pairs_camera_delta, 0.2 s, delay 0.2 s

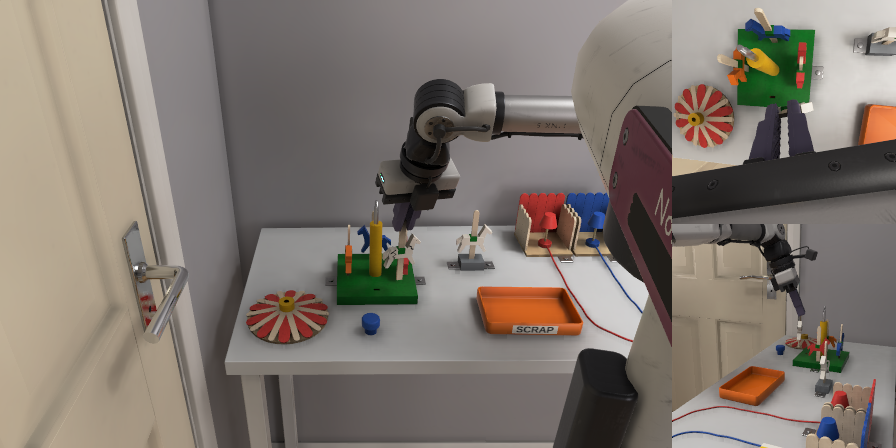R 109 -4 889, -11 64 76, 97 -10 23, 9. Camera 1383, -2 -88 -48

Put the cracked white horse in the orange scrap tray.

position x=+44 y=+6 z=-9 rotation rx=-0.3 ry=-16.1 rz=-4.5 grip=-1
